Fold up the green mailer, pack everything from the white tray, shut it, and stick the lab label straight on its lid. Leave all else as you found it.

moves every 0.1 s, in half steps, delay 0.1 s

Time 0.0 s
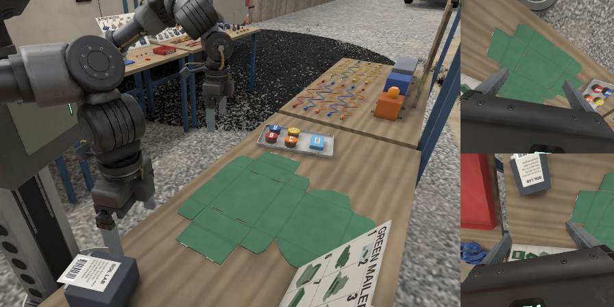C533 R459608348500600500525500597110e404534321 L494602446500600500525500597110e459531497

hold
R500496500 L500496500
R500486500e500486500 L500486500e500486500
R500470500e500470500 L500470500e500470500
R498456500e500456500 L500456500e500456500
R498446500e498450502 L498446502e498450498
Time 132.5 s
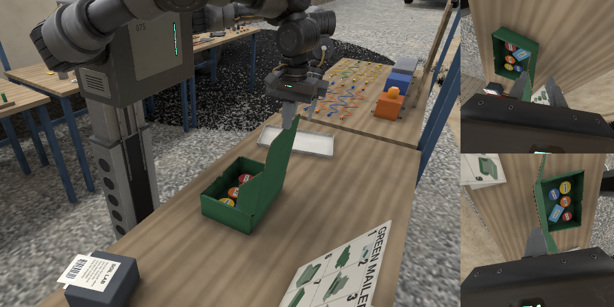C533 R539592419501600502414500550000e480507398 L562611471479591463593507464040e563538557

R492522506
R486514509
R480508513
R473508515
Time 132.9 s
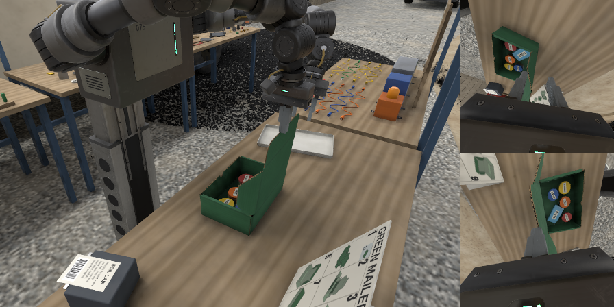C533 R537594420502600502414501550000e480509396 L561611471479591463593507464040e563538557

R473510515e492496488
R469516517
R465522519
R463530521
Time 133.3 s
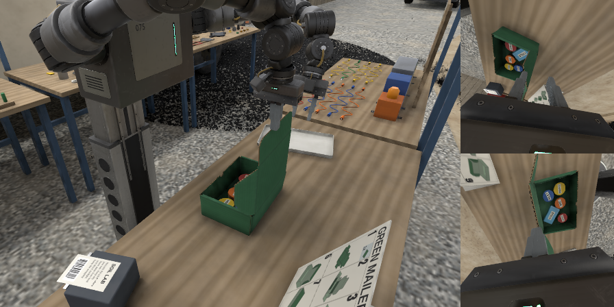C533 R531594424502600501414501551000e478507394 L561611472479591463593507464040e563539556

R465538521
R469546519
R473554517 L504504498500500502500
R480562513
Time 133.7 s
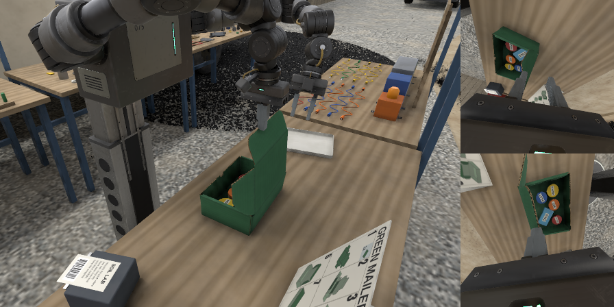C533 R524598428502600501414501551000e477508391 L561610472479591463593507464040e563539556

R484558509
R486550509
R484548509
R494550504e512530500
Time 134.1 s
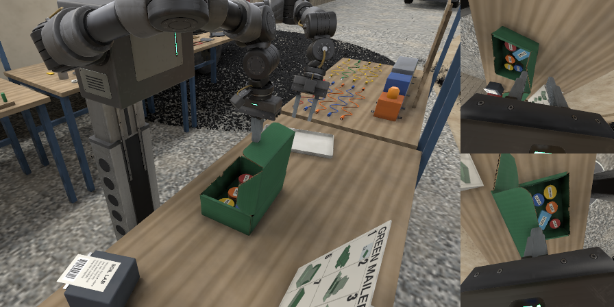C533 R521608430501600502414500550000e479515389 L562611471478590463593508464040e563539557

R506556498e514532503
R518556491
R520548489
R509502486504500498500
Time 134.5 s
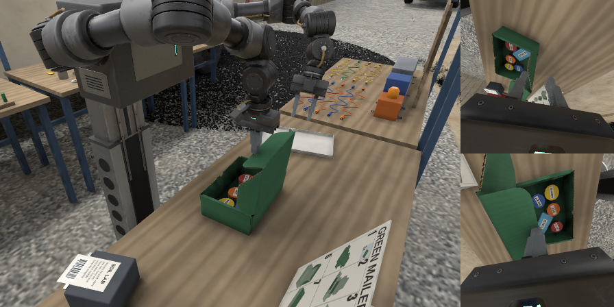C533 R522618429501600502414500550000e481521389 L561611471478590463593508464040e563539557

R497452480508500496500
R485418469514500491500
R480416455518500491514
R481442431526500487511
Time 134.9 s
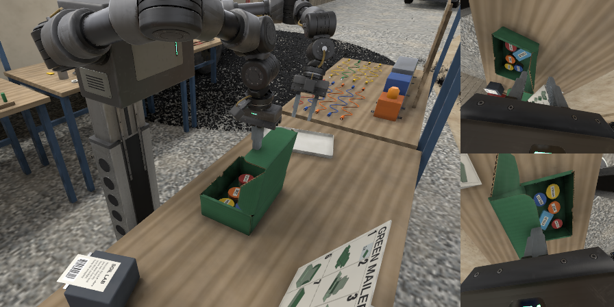C533 R521609425505600508414500550000e477518383 L562611472478590463593508464040e563539557

R485472409533500485521e396512386
R486496394537500483500
R486502394537500483518
R486508402537502483500
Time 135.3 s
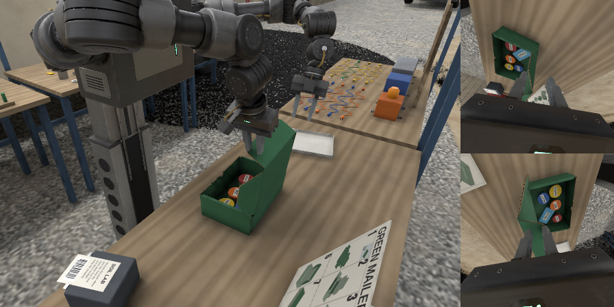C533 R518604408515595529413498550028e458519363 L562611471478590463593508464040e563539557

R489514414539502483508 L500502500498500500500
R494526434539502483500 L504514498488504506500
R500536450537502483508 L508530494476506513507
R505546466537502485500 L512540492469508517500e499552536
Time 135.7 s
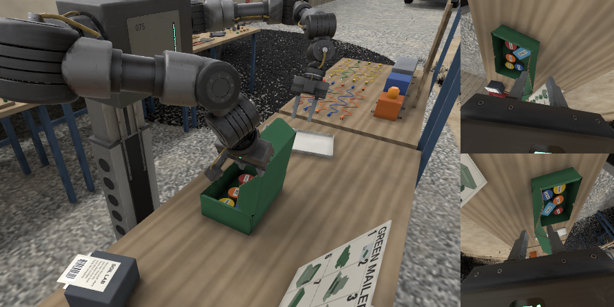C533 R516607392525582552413495550045e439531348 L562612471476588460592508462040e563540557

R507550474537502485508 L514542491465508517514
R505558478537504485500 L512540490463508517500
R501562478533504485500 L510542490463508517500
R499564486524504489500 L510538490465508517500
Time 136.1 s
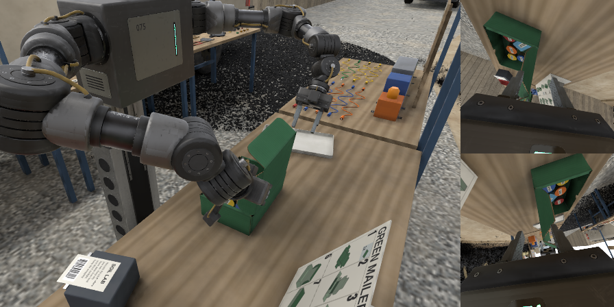C533 R517617387534564569414492550054e432547344 L564621469463573443589510455054e562551563

R500560494 L510536492469508515500
R502538502 L508524496478504509500
R502516502 L502512500490502504500
L500500502
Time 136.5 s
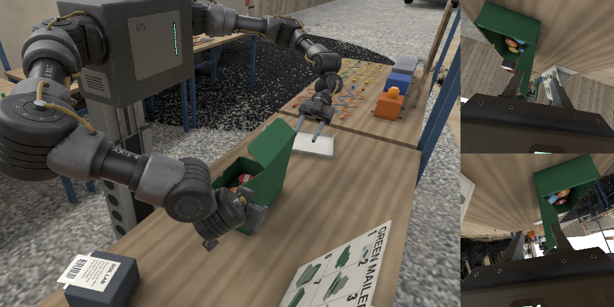C533 R518627386537557573414491550054e431557345 L566627467455559433586509449054e561561564

hold
hold
hold
hold
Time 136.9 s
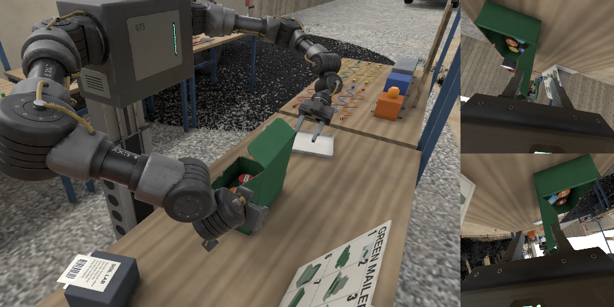C533 R517627386537557573414491550054e431558345 L565626467454558433586509449054e561562564

hold
R500498500
hold
hold
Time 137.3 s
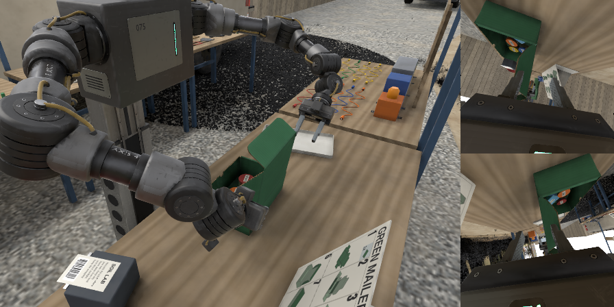C533 R517627386537557573414491550054e431557345 L566626467454558433586509449054e561562564

hold
R509498514 L492500488
R513496528 L483500477
R508494542502498502500e512498504 L469498471500500502500
R500496544e504498502 L463498475
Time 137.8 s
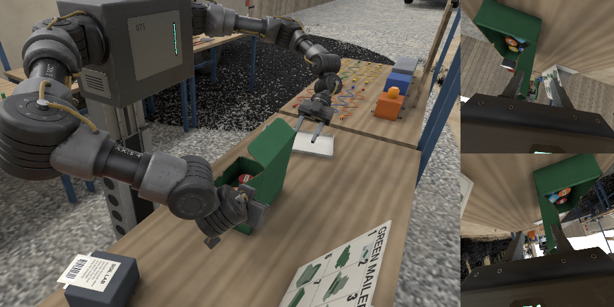C533 R519627388537557573414491550054e432558345 L564626465454558433586509449054e561562563

R498496548 L457496476
R502494552 L455496474
R510496554 L457496464
R518496553500502498483 L460498457500500500484e505504472
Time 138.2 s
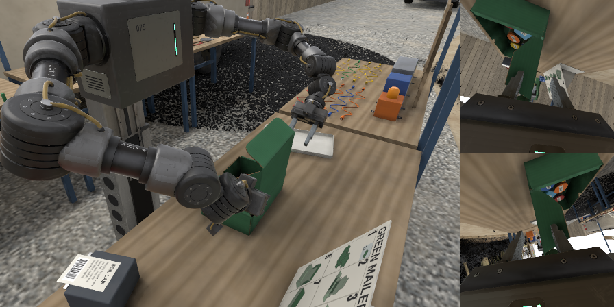C533 R519626397536557574414490550054e433558346 L557626460454558433586510449054e561564562

R522498549 L468500455
R524498545500500500462 L472500457500500500462
R525500537 L478502459
R527500535 L485500461
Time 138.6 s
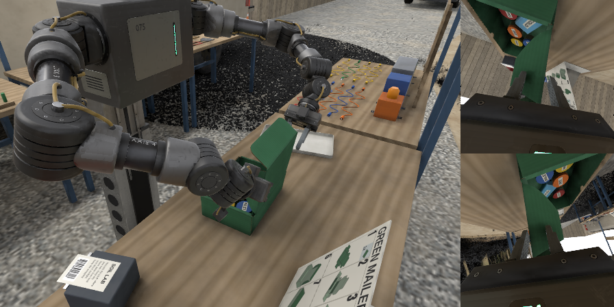C533 R523625407536557573414491550020e439560348 L549626452454558433586510449030e562565556

R519500525 L493500474
R511500514502500500497
hold
L500500500
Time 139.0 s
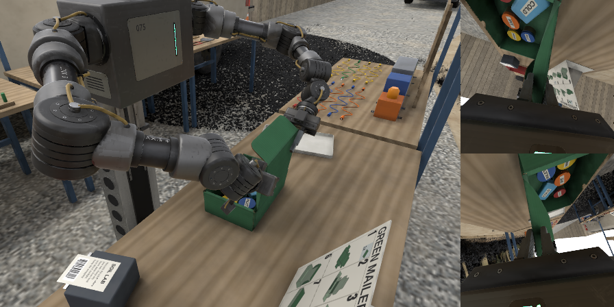C533 R526625410536557574414490550015e441560349 L548626447454558433585510449017e562566553

hold
R498500510496500494500 L498500510498498494500
R495500528491500484500 L495500526491498486500
R487502540487500476504e482504493 L489502538485498477500
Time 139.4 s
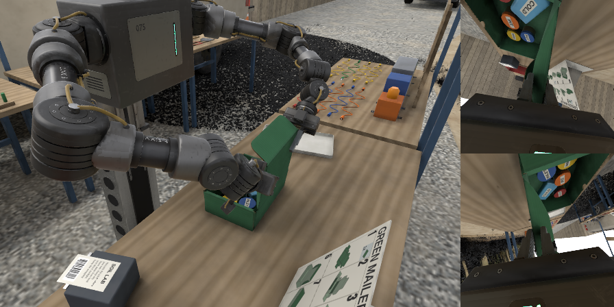C533 R526625411538557573414493550015e441560349 L548626448455559432586507450017e562566554

R479504541483500471500e472506489 L481504541481500471497
R473506533481500467500e466508487 L475506533481500467509
R471508523481502467497e460518487 L471508523481500467500
R469510517481502467500 L469510517481500465500
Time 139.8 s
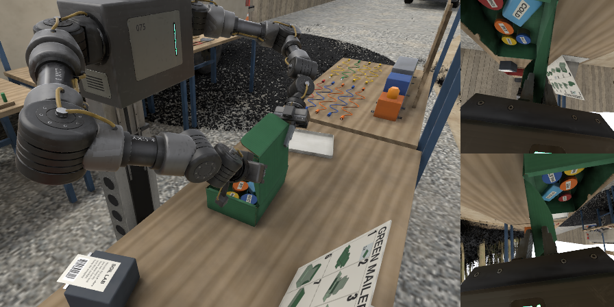C533 R523626418549557566415516549020e436562347 L544627455467558425585484450014e560568566

R469514517481500467500 L471512517481500467500
R469516517481500467500 L471516517481500467500
R471518517481500467500 L471518517479498467500
R473520517481502467500 L473520515479498467500
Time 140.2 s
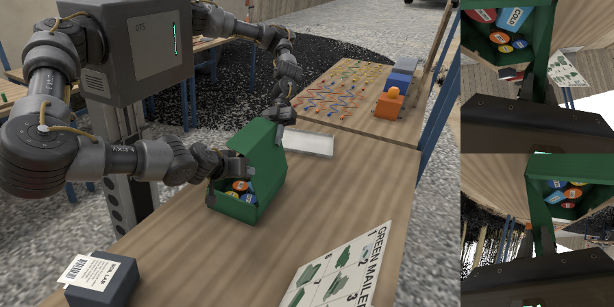C533 R517628422562552559421541546017e428567346 L538629458479554418579459453016e556572574

R475522515483502465500 L473522515479500467500
R477524515483502465500 L475524515481500467500e473540529
R477526515481500467500 L477526515479500467500e471544527
R480528513481500467500e471556515 L478526513479498467500
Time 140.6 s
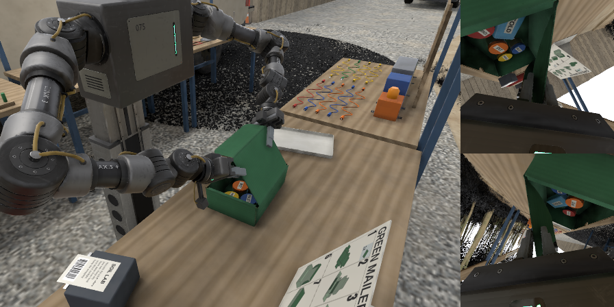C533 R511632425573544552434563540017e421576346 L533633461491546412567437460016e551580581

R480530513481500467500e473558519 L480528511479498467500
R482530511481502465500e473560523 L480530511479500467500
R484532511483502467500 L482532509481500467500
R486524501487502474512 L488526506483500475500
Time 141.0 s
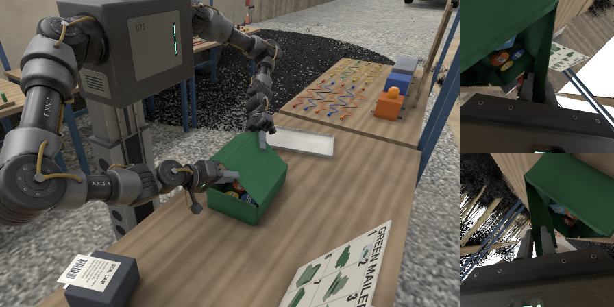C533 R507638427582533547450581530017e415587349 L529638464500535406551419470016e545589585

R485510483493500486500 L494514504489498486500
R480496459498500496500
R470490441500502506500
R468488447503504518500
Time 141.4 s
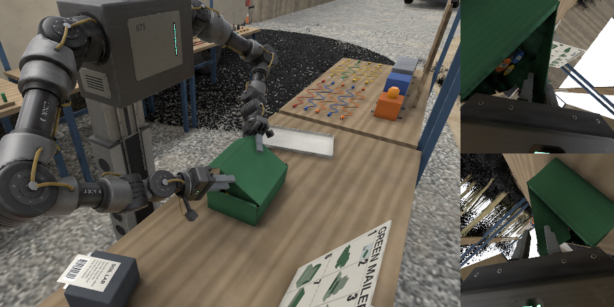C533 R504640423585529545457586527029e409591351 L528641465503529404543413475016e541594586

R473484469505504530500 L500500498500500500500
R484482491505504538494
R488482504506504542500
R490482508506506542500
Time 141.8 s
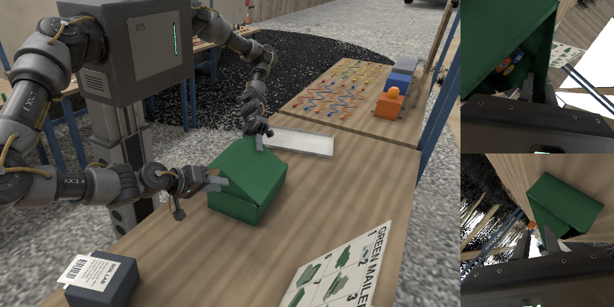C533 R499637417579544544441575531029e404580346 L528641465503530405543414475016e541594586

R488482510508506542500e547436484 L500500500
R488482508506506542496e556434488
R488482508506504542500e562432494
R488482510506504544500
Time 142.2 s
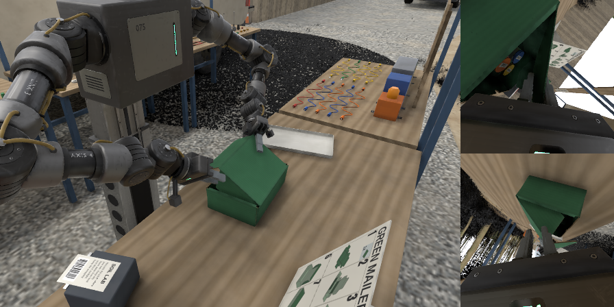C533 R497633419566562543425555537019e412569343 L528641464503530405543414475016e541594586

R486480513506506544500
R487482515506506544496
R487480517506506544500
R487480517506506544500
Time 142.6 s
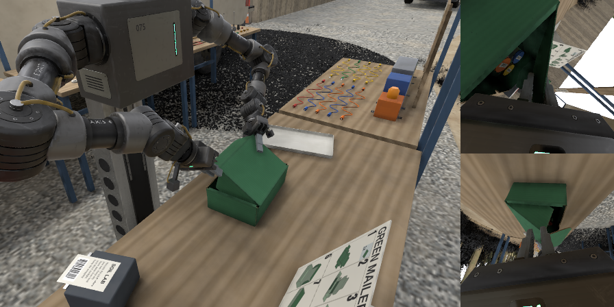C533 R494629421548576544414530542015e424556343 L528641464503530405543414475016e541594586

R487478521504506544500
R489480528502506544495
R493480540502506542500e590442543
R500484562497506536500
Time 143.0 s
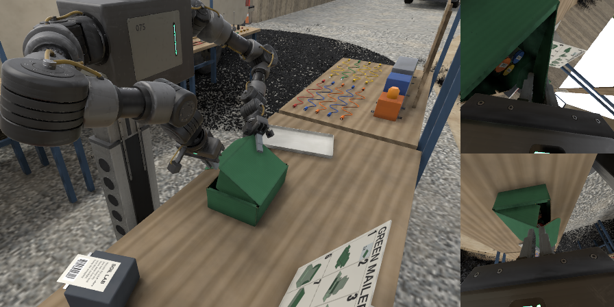C533 R492625426527586544411504546009e438545347 L528641464503530405543414475016e541594586

R509492586489504526500
R518500607483502517491
R524504615478500509500
R526508613480500505500e629474637
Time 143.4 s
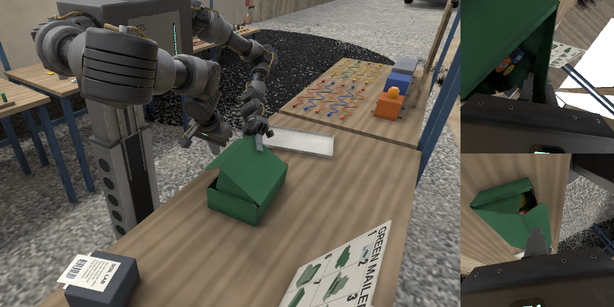C533 R494624442514592537413493549000e461537361 L528641464503530405544414475016e541594586

R528512607482500503500e609478638
R528516597484500503500e589488635
R527520587486500501500e569500622
R525522577490502500500e552510608
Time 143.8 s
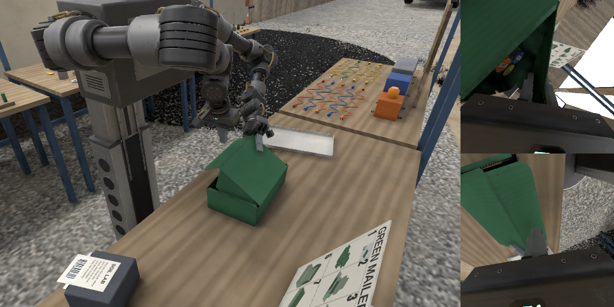C533 R500627462511596525413497549000e483533387 L528641464503530405543414475016e541594586

R522522567492502500500e539514593
R516516545494500500500e524508563
R507508524
hold
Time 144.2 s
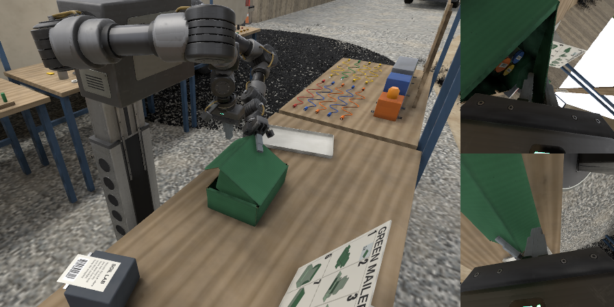C533 R504631474511597519413500550000e492534406 L528641465503530405544414475016e541594586

hold
R500500498
hold
hold
hold
